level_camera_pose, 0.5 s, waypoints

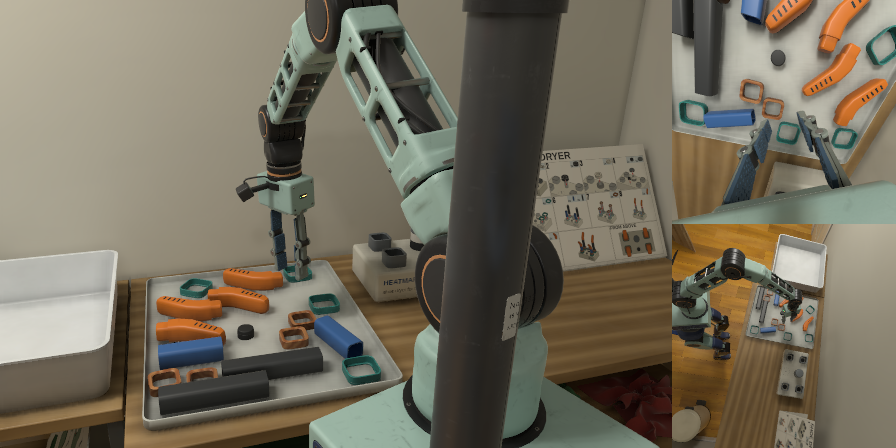R -83 478 1041, 4 100 5, -72 0 69, 48. Base. Camera 608, 0 35 94, 100 -1 0
R479619510504600505428500569048 B500500500

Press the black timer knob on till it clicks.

R460628496500600501428500569048
